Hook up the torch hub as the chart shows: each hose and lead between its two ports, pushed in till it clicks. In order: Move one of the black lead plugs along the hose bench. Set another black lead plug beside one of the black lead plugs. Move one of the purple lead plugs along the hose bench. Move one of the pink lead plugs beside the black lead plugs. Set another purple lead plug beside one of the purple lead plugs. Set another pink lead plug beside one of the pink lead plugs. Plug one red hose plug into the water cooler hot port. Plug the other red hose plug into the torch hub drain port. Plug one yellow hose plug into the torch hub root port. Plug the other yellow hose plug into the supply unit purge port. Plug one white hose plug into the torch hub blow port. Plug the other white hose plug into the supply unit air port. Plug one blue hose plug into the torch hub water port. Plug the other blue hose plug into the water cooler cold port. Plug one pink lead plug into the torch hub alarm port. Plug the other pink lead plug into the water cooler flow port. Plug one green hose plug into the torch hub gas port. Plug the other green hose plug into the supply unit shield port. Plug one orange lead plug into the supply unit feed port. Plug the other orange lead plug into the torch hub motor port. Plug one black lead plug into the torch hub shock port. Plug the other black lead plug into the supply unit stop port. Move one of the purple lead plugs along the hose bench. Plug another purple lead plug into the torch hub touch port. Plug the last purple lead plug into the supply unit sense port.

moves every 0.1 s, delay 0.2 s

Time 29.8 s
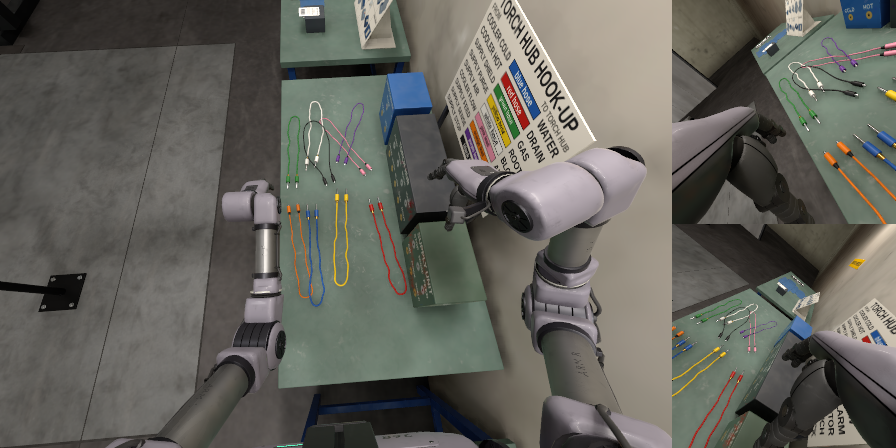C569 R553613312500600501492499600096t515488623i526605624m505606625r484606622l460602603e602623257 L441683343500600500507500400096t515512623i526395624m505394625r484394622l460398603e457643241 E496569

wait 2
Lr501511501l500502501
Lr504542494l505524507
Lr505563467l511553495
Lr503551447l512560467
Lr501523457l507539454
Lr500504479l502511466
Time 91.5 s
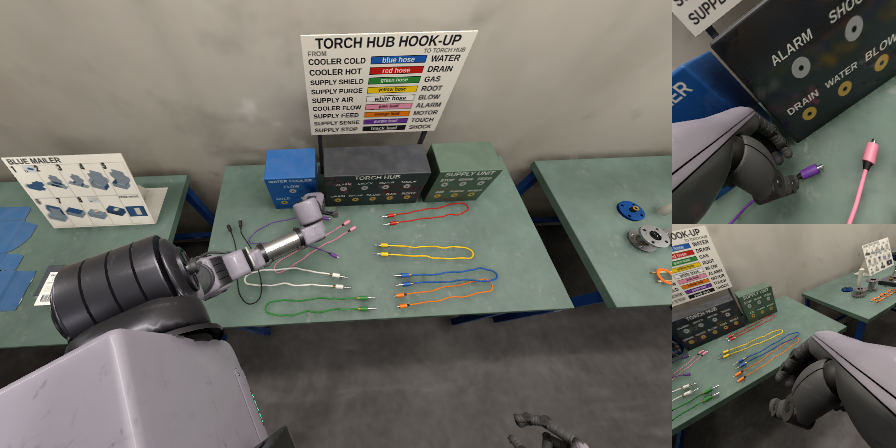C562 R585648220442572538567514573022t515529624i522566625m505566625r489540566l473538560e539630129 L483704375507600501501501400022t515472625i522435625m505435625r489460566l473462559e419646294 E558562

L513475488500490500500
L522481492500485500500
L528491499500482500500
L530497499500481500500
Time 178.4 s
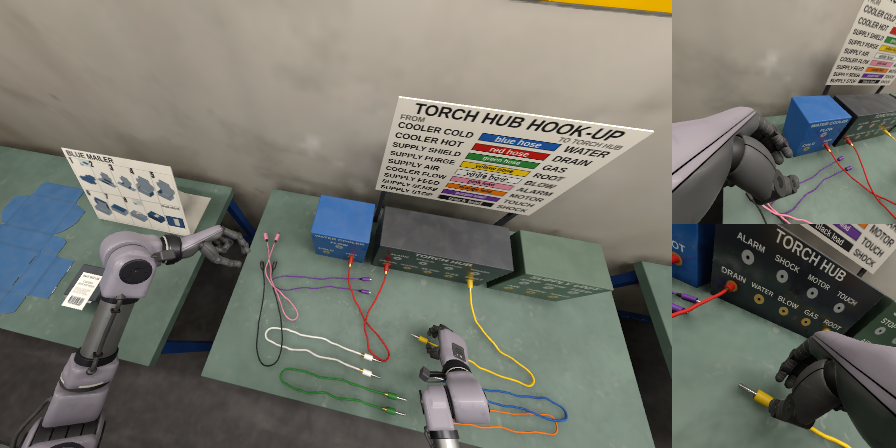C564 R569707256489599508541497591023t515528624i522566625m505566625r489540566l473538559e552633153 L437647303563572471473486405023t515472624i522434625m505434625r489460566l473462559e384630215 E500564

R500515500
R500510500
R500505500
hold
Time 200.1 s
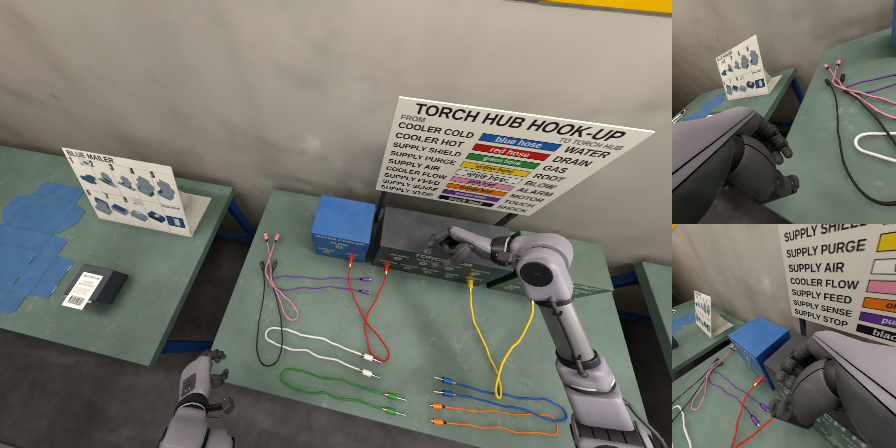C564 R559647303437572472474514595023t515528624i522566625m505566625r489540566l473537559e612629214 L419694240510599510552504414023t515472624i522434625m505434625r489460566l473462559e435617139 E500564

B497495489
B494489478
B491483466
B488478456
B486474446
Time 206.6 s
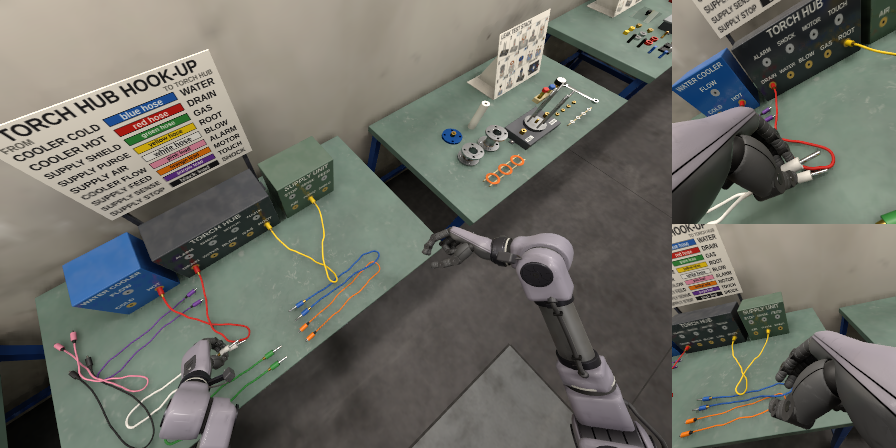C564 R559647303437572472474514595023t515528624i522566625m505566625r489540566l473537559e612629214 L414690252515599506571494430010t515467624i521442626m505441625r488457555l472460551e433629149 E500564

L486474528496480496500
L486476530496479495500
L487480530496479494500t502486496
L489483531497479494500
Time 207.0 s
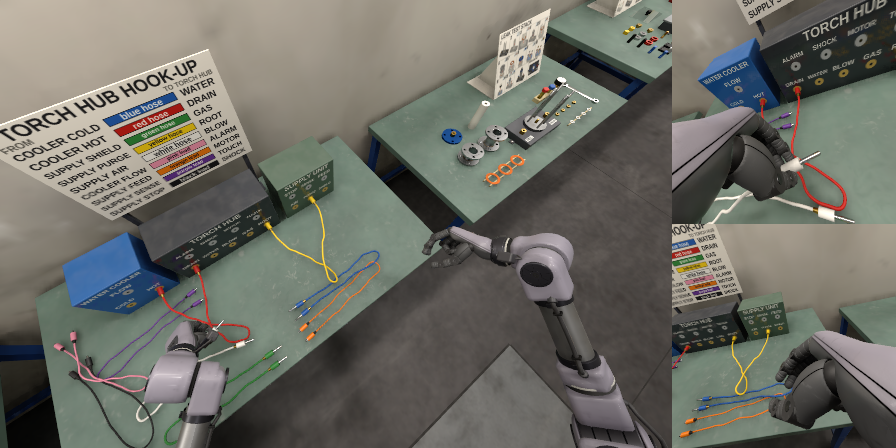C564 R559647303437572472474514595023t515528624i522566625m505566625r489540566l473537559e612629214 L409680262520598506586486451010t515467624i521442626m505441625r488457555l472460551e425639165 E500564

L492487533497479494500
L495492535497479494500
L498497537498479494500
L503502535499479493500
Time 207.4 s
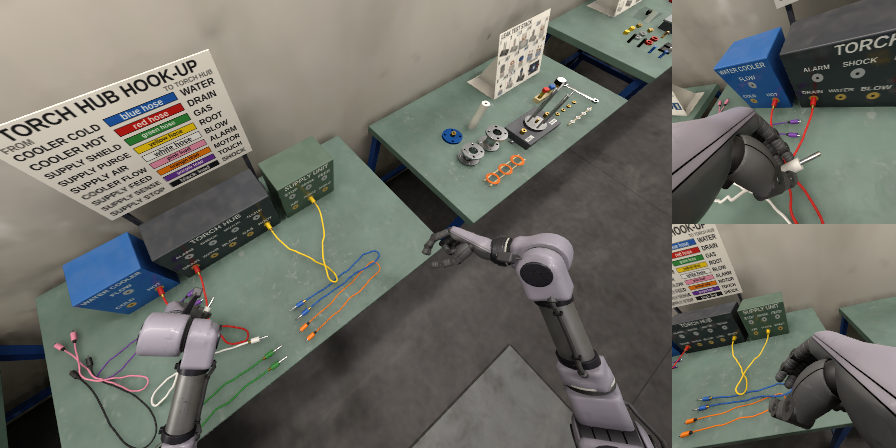C564 R558647303437572472474514595023t515528624i522566625m505566625r489540566l473537559e612629214 L406675276527596509595476480010t515467624i521442626m505442625r488457555l472460551e421647188 E500564

L507508533499480493500
L511514531500480494500
L514518529501479494500
L516522526501480494500
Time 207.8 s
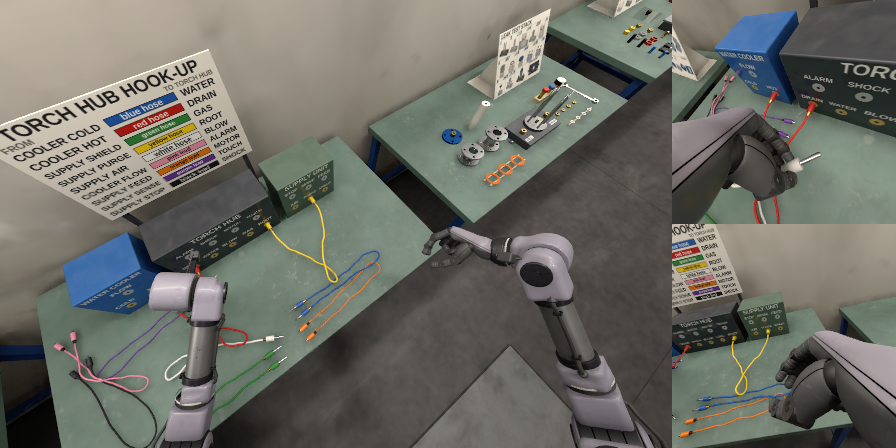C564 R558647303437572472474514595023t515528624i522566625m505566625r489540566l473537559e612629214 L409678290532593517594466509010t514467624i521442626m505442625r488457555l472460551e428651207 E500564

L517525524502480494500t503488496i499507497m500505498
L517528523502481494500t503486496i499508497
L516531523502482494500
L511531524503484495500
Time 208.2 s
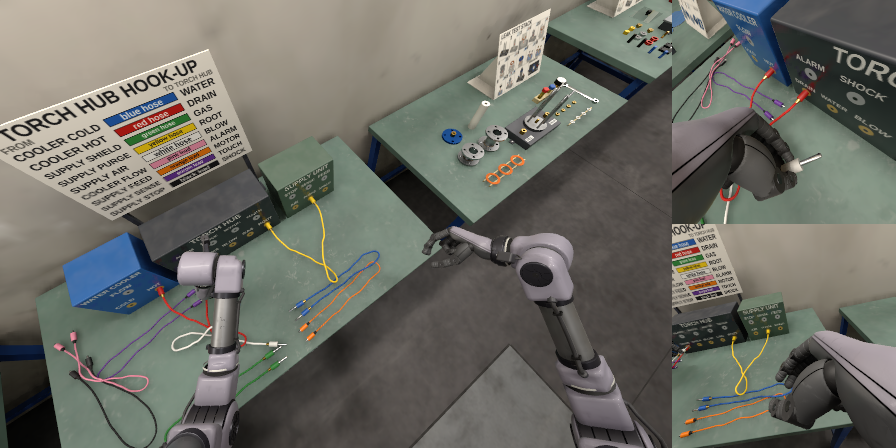C564 R559647303437572472474514595023t515528624i522566625m505566625r489540566l473537559e612629214 L416688302534589529584457534010t514467624i521442625m505441625r488457555l472460551e437652218 E500564

L505530525503486496500m500506497
L499524522502489497500
L495516517501493499500
L495509510501496500500
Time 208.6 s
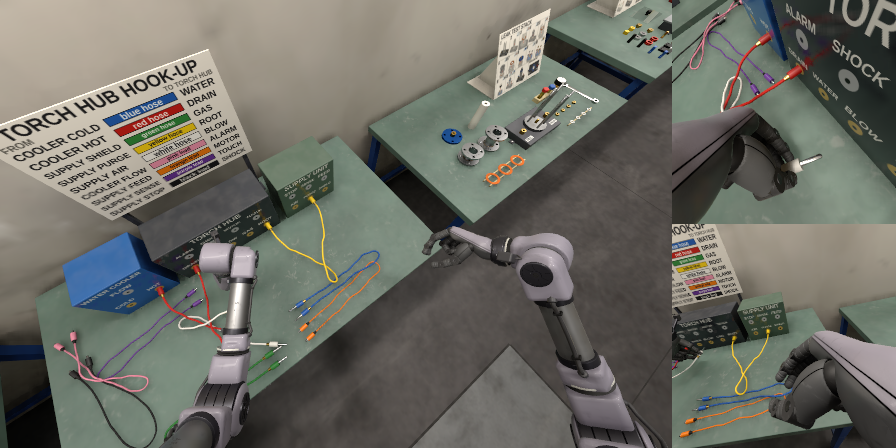C564 R559647303437572472474514595023t515528624i522566625m505566625r489540566l473537559e612629214 L418701313533586539571451550010t514467624i521442625m505442624r488457555l472460551e439650226 E500564

hold
Lt503488497i499507498m500504499
Lt503490497i499506498
L500500501
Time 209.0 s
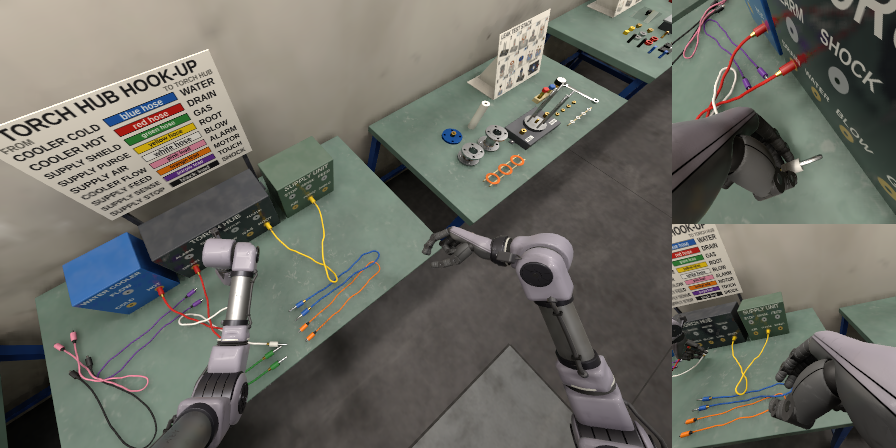C564 R559647303437572472474514595023t515528624i522566625m505566625r489540566l473537559e612629214 L417703315532586540570450551010t514467624i521442625m505442624r488457555l472460551e439650228 E500564

hold
hold
hold
hold
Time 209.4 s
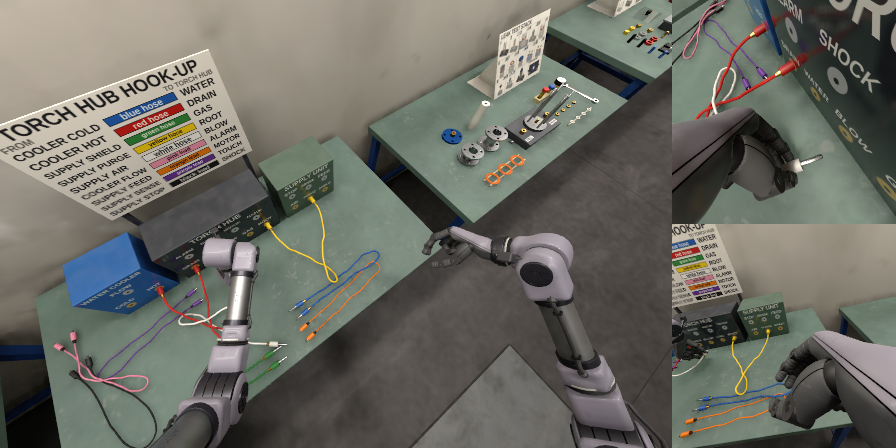C564 R559647303437572472474514595023t515528624i522566625m505566625r489540566l473537559e612629214 L417703315531586540570450551010t515467624i521442626m505441625r488457555l472460551e439650228 E500564

L496499504499495498500
L491499509497491498500
L488499514497491498500
L488499515497493498500
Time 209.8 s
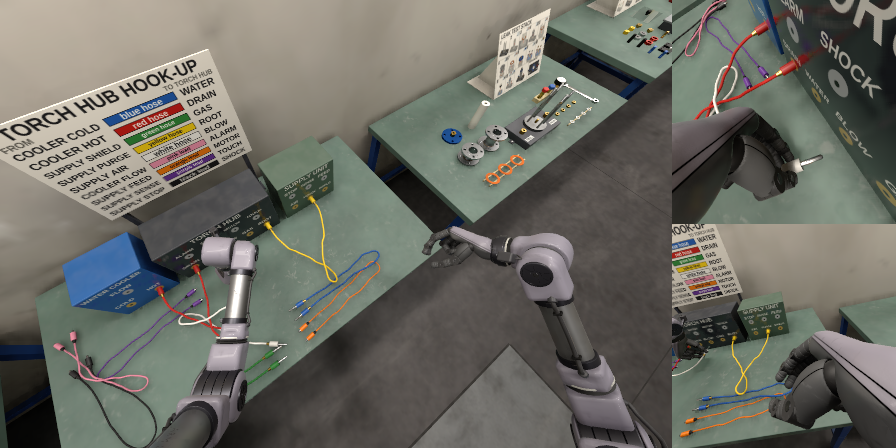C564 R559647303437572472474514595023t515528624i522566625m505566625r489540566l473537559e612629214 L415703317530586541566450556010t515467624i521442626m505441625r488457555l472460551e437649232 E500564

L490500512
L492500510500498500500
L495500507500499500500
L496500506
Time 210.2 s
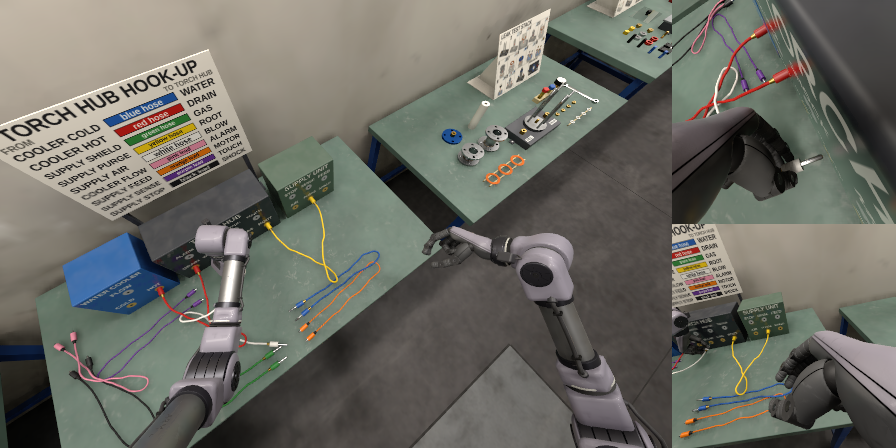C564 R558647303437572472474514595023t515528624i522566625m505566625r489540566l473537559e612629214 L411703322529587541561450562010t515467624i521442626m505441625r488457555l472460551e434646239 E500564

L496499505
L497500503
L499500502
hold
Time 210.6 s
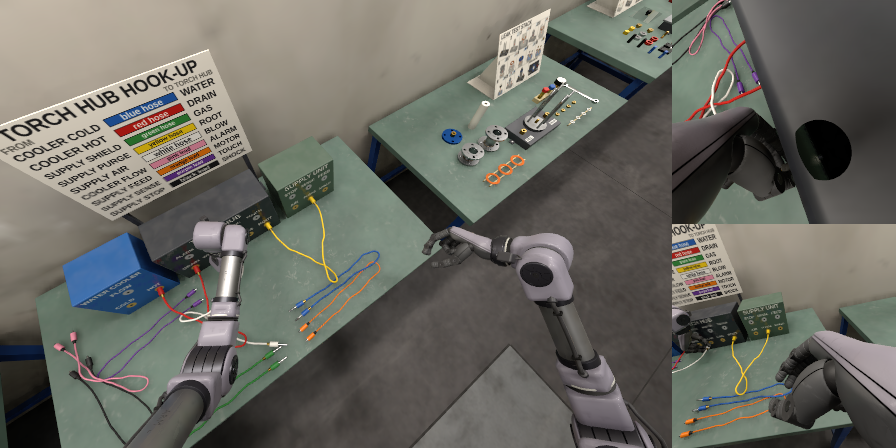C564 R559647303437572472474514595023t515528624i522566625m505566625r489540566l473537559e612629214 L409703324529587541561450562010t515467624i521442626m505441625r488457555l472460551e433645241 E500564

hold
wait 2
L498498503502500502500t503487496i499508497m500505497r500500501
L496496506504500503500t503479493i499512496m500509496l500500501
L494496509503500503500t504474490i499515494m500511494
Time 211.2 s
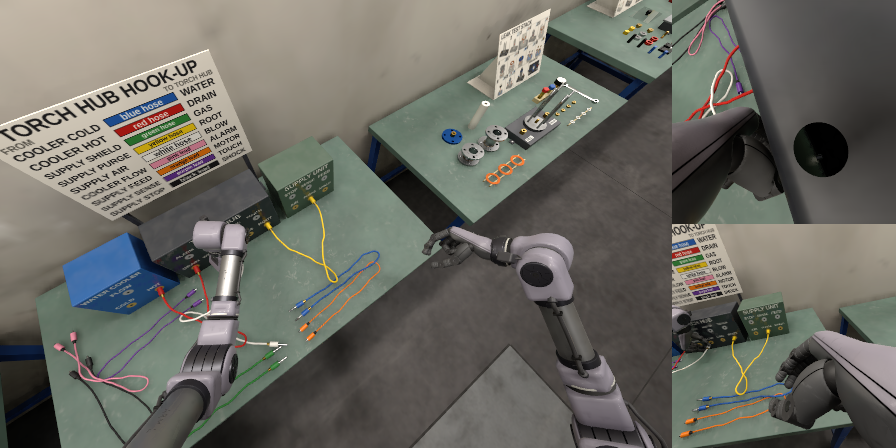C564 R559647303437572472474514595023t515528624i522566625m505566625r489540566l473537559e612629214 L409703324529587541561450562010t515467624i521442626m505441625r488457555l472460551e433645241 E500564

L493496511502500502500t505471488i499517493m500513494
L492495513t506468485i498519491m500515492l500500499
L491496513502500501500t506466483i498521491m500517492r500500499
L490495514i498521490m500517491
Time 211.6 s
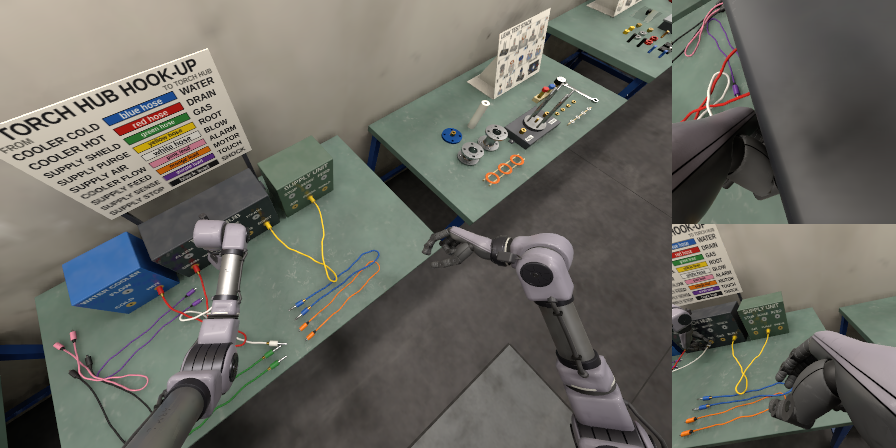C564 R559647302437572472474514595023t515528624i522566625m505566625r489540566l473537559e612629214 L408702327526586543563451560009t515466624i521442626m505442624r488457556l472460552e432644243 E500564

L490495514
L492495511
hold
hold
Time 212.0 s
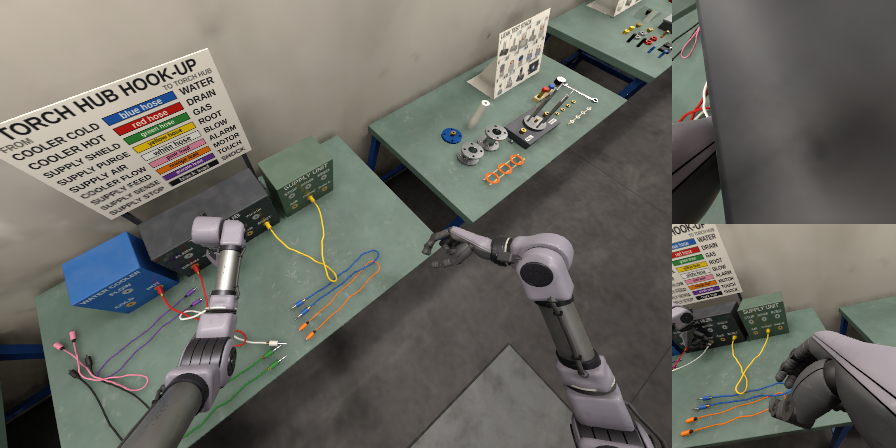C564 R559647302437572472474514595023t515528624i522566625m505566625r489540566l473537559e612629215 L406702329527586543563451560008t514465624i521442626m505442625r488457555l472460551e431643245 E500564

hold
L497498505499500499500t504482494i499511496m500509496
L499500501497500497500t501500500i500501500m500501500
L499500501t500501500i500499500m500499500
L500500500
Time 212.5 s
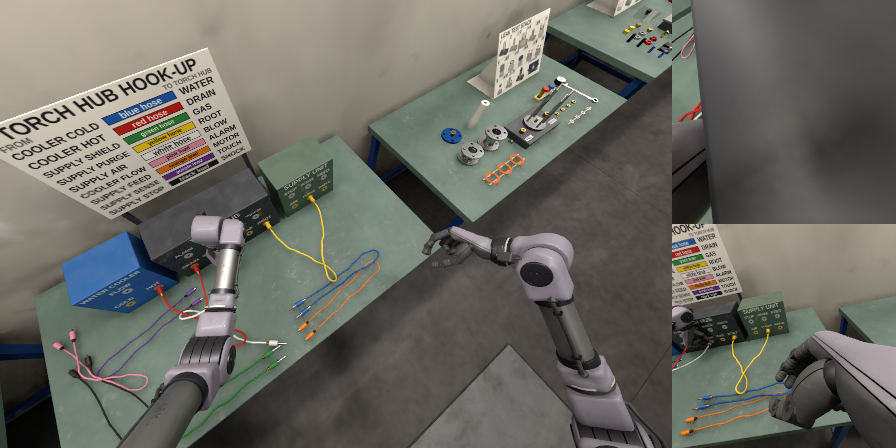C564 R559647302437572472474514595023t515528624i522566625m505566625r489540566l473537559e612629214 L406702329528587542562451561009t514466624i521442626m505441625r488457555l472460551e431643246 E500564

L500499500t500500499i500499500m500499500
L500497497i500499500m500499500
L500489486500502500500t500504500i500495500m500495500r500500501
L501482473499506500500t500505500i501493499m500494499r500502505l500501504
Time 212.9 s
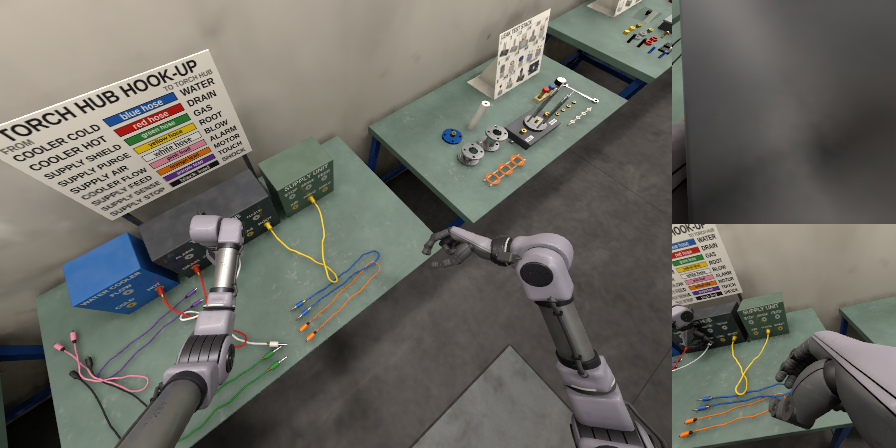C564 R559647303437572472474514595023t515528624i522566625m505566625r489540566l473537559e612629214 L406702329529587541561451562013t514468624i522440626m505439625r488457555l472460551e431643245 E500564

L503483464498512502500i500495499m500496500r500501505
L504486462498517503500i500498500r500501505l500501504
L503489464498521504500t501500501r500501505l500501504
L501492467497523504500r500501505l500501504
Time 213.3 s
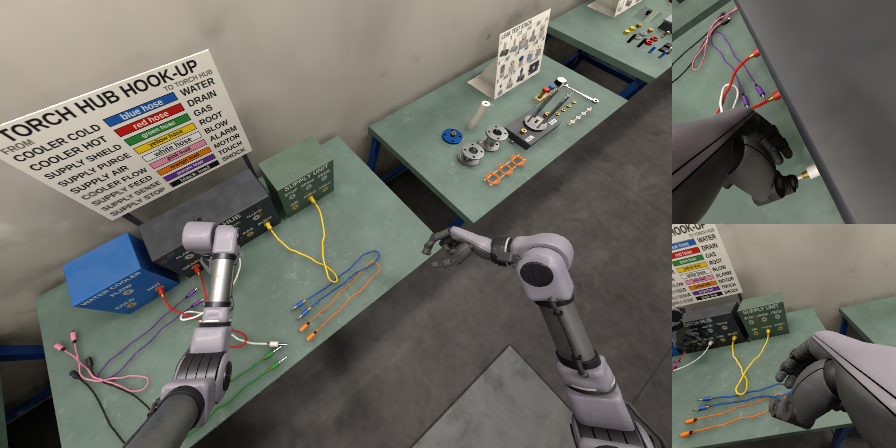C564 R559647303437572472474514595023t515528624i522566625m505566625r489540566l473537559e612629214 L407696317532588536569453554023t514472624i522434625m505434625r488458560l472461554e430648232 E500564

L500495472498525505500r500501504l500501504
L501496478499525505500l500501502
L503497480499525505500
L505498480499525506500
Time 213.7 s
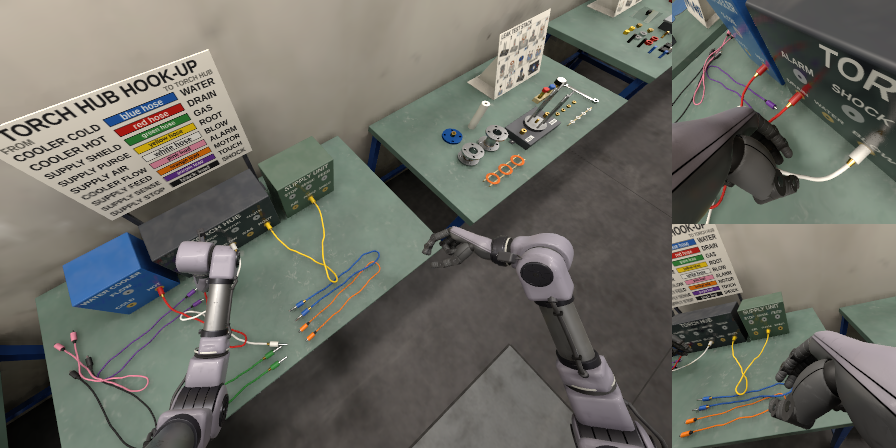C564 R559647303437572472474514595023t515528624i522566625m505566625r489540566l473537559e612629214 L408692303535591522587459529023t515472625i522434626m505434625r489460566l473462559e429651219 E500564

L507499480500525506500
L510500479501525505500
L511500478501525505500
L512500478502525505500
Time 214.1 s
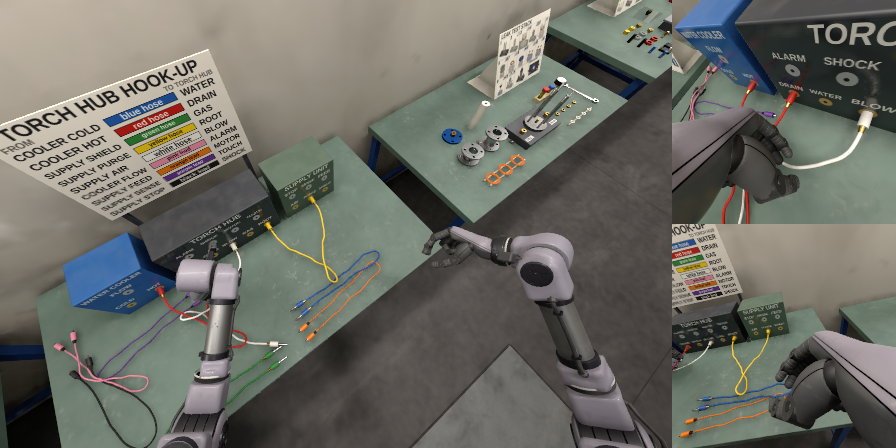C564 R559647303437572472474514595023t515528624i522566625m505566625r489540566l473537559e612629214 L411692293533594507594468490022t515472625i522434626m505434625r489460566l473462559e432652207 E500564

L513500479502525505500
L514500479503525505500
L515500480503525504500
L515501480504524503500
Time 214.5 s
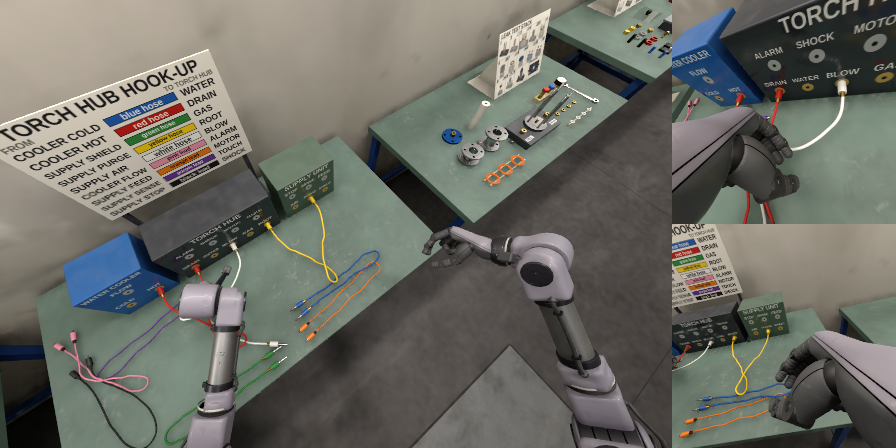C564 R559647303437572472474514595023t515528624i522566625m505566625r489540566l473537559e612629214 L415692285527596499588475459022t515472625i522434626m505434625r489460566l473462559e438651192 E500564

L516501480504524503500
L517501479504525503500
L517501480505525503500
L517501480505525503500
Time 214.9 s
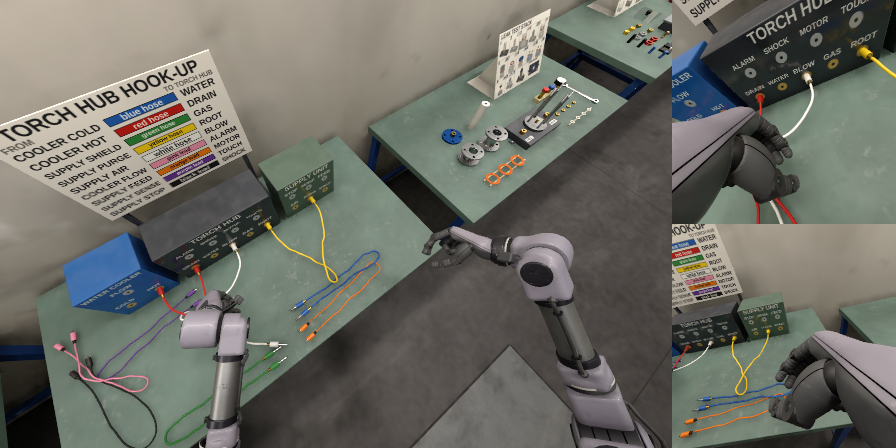C564 R559647303437572472474514595023t515528624i522566625m505566625r489540566l473537559e612629214 L422692276520598496569483429022t515472625i522434626m505434625r489460566l473462559e443647178 E500564

L518502479505524502500
L520502480505524501500
L521503480505524500500
L521505479505524500500
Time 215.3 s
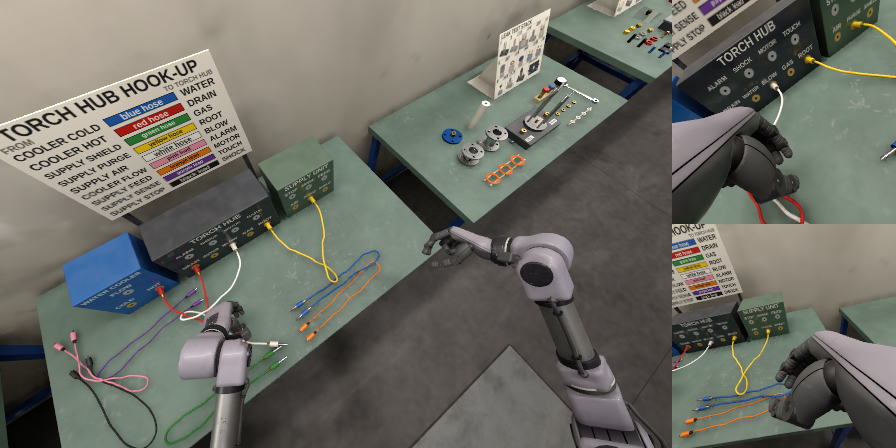C564 R559647303437572472474514595023t515528624i522566625m505566625r489540566l473537559e612629214 L429692267515599496539491408022t515472625i522434626m505434625r489460566l473462559e447641165 E500564

L522508479505524500500
L523512479505523499500
L520517483505520498500
L515520486504517498500
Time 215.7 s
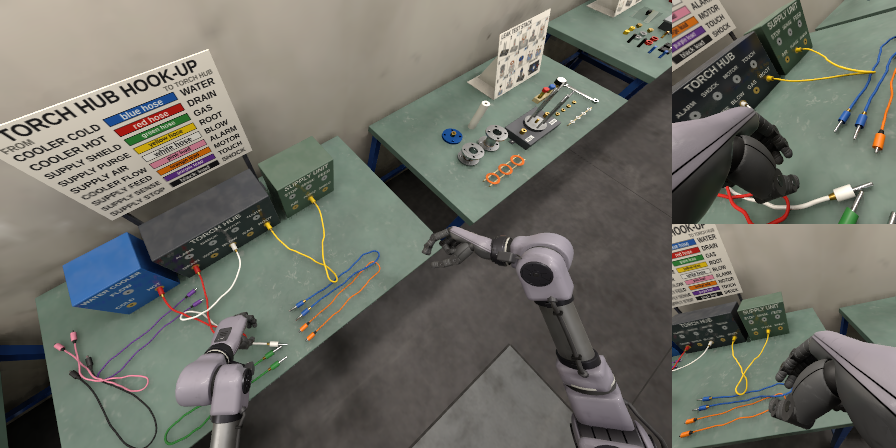C564 R559647303437572472474514595023t515528624i522566625m505566625r489540566l473537559e612629214 L438695259512599499505498400022t515472625i522434626m505434625r489460566l473462559e449635156 E500564

L509519491502512499500
L505515496501508499500
L502509499
hold
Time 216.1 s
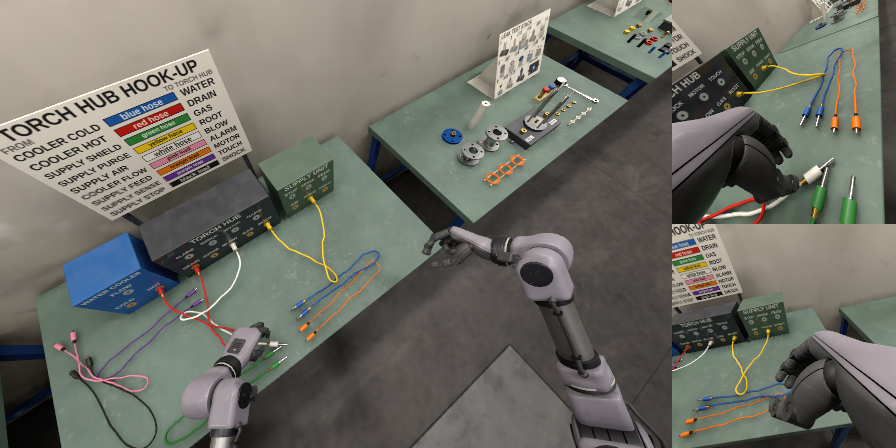C564 R559647303437572472474514595023t515528624i522566625m505566625r489540566l473537559e612629214 L444703254513599501483503402022t515472625i522434626m505434625r489460566l473462559e446633154 E500564

hold
hold
L501505501500502501500
L503511501501504503500
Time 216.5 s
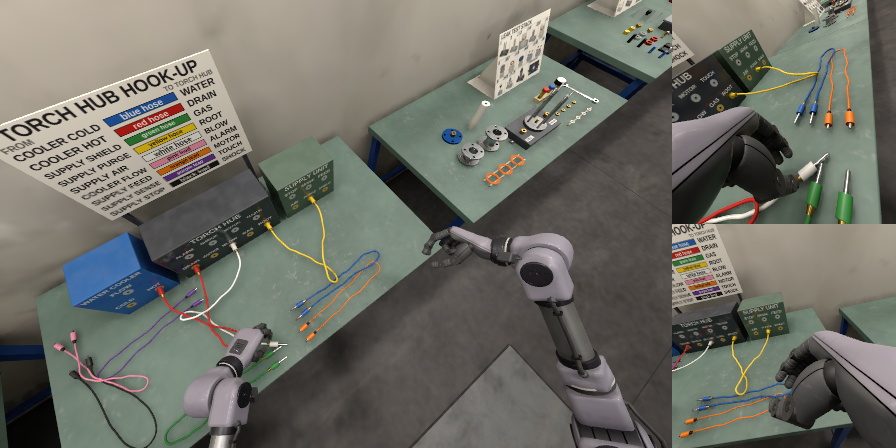C564 R559647303437572472474514595023t515528624i522566625m505566625r489540566l473537559e612629214 L444704253514599501481503402022t515472625i522434626m505434625r489460566l473462559e445633154 E500564

L505514501502506506500
L506516500502507508500
L504514500501505505500
L502512501501502503500
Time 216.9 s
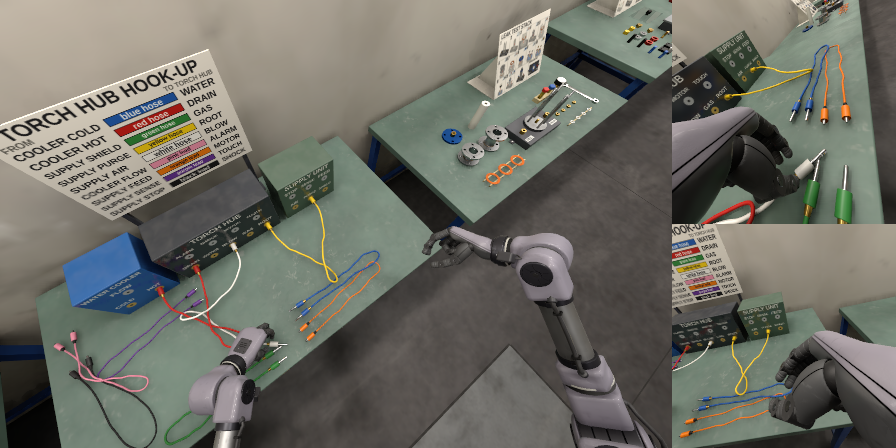C564 R559647303437572472474514595023t515528624i522566625m505566625r489540566l473537559e612629214 L446710254507600502473504404022t515472625i522434626m505434625r489460566l473462559e449635156 E500564

L500507504
L501503508500500500500
L501500510
L501499510t500499499
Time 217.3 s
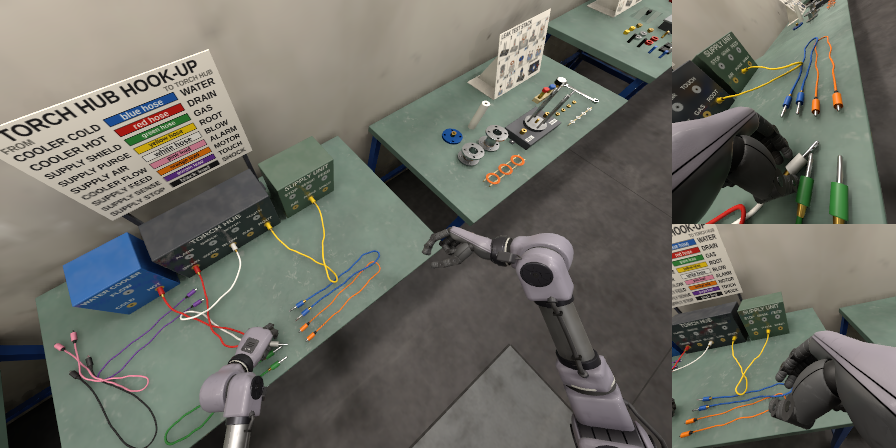C564 R559647303437572472474514595023t515528624i522566625m505566625r489540566l473537559e612629214 L446713255504600503471504404023t515472625i522434626m505434625r489460566l473462559e450636158 E500564

L501496505
L500491499
L498484496
L497481496
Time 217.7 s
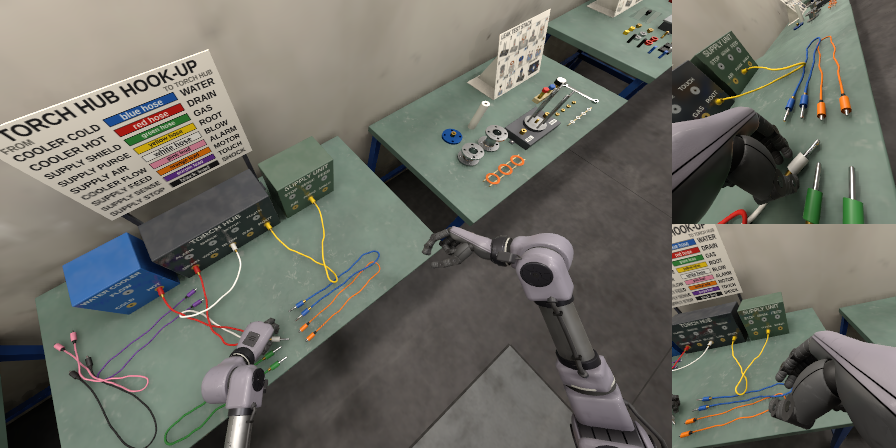C564 R559647303437572472474514595023t515528624i522566625m505566625r489540566l473537559e612629214 L446712258504600502471504404022t515472624i522434626m505434625r489460566l473462559e451637160 E500564

L496485495
L496491495
L497496496
hold
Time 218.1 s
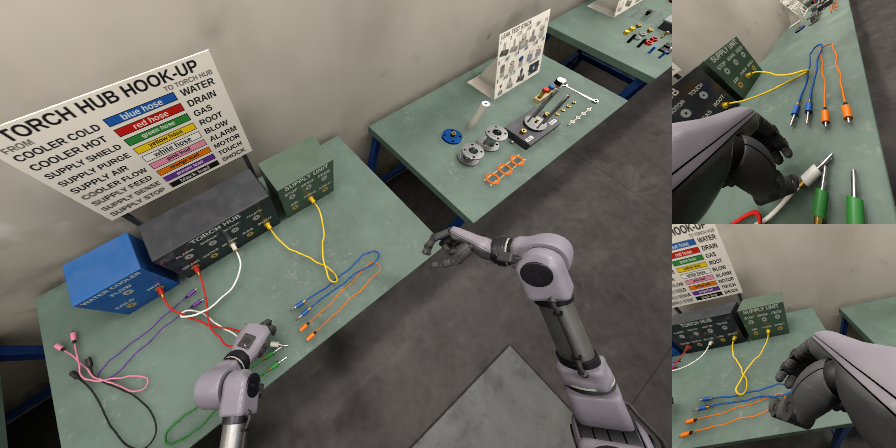C564 R559647303437572472474514595023t515528624i522566625m505566625r489540566l473537559e612629214 L445705256504600502471504404022t515472624i522434626m505434625r489460566l473462559e450635156 E500564

hold
L503506499500502499500
L505513497499504498500
L506517497499505498500
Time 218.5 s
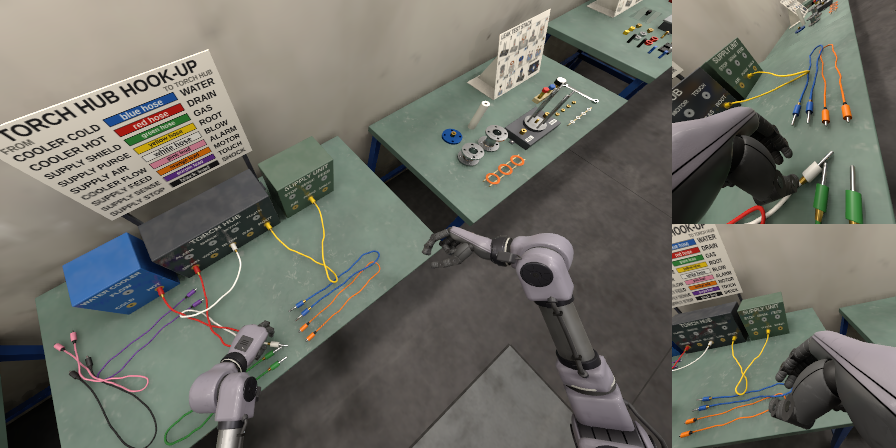C564 R559647303437572472474514595023t515528624i522566625m505566625r489540566l473537559e612629214 L445705255505600502470504405022t515472624i522434626m505434625r489460566l473462559e449635156 E500564

L506517497500505498500
L504514498500503499500
L501510499
L501505500
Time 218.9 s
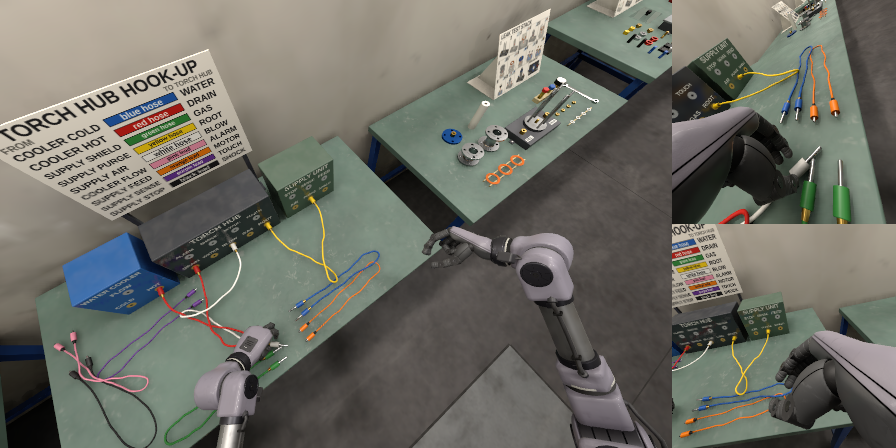C564 R559647303437572472474514595023t515528624i522566625m505566625r489540566l473537559e612629214 L447712254507600501464504407022t515472624i522434626m505434625r489460566l473462559e447636158 E500564

hold
Lt500500501
Lt500500501
Li500503500m500501501
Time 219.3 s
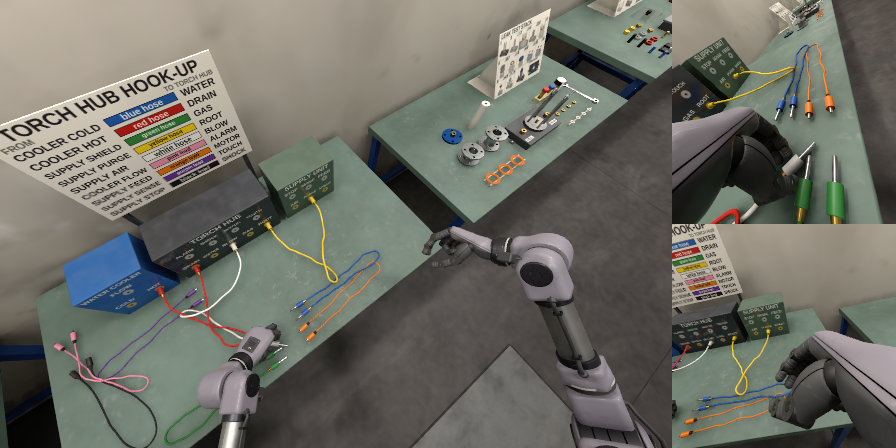C564 R558647303437572472474514595023t515528624i522566625m505566625r489540566l473537559e612629214 L447713254507600501464504407022t515472624i522434626m505434625r489460566l473462559e447636158 E500564

L500502500t500496500i499506500m500504500
Lt500494500m500505500
Li499506500m500506500
Lt500498500m500505500
